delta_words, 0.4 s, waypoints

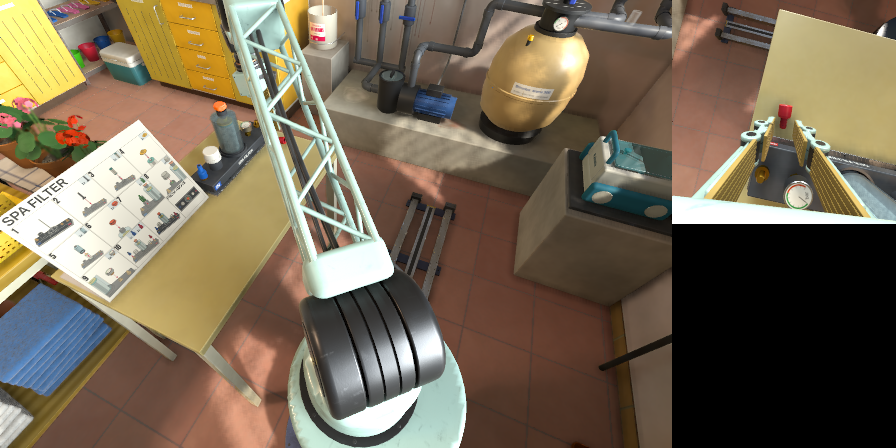R -253 754 1092, 18 98 -6, -31 0 -95, 36. Base. Camera 1623, 0 78 63, 100 0 0

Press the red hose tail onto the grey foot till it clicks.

R down 37 tipaway 0 B500500500
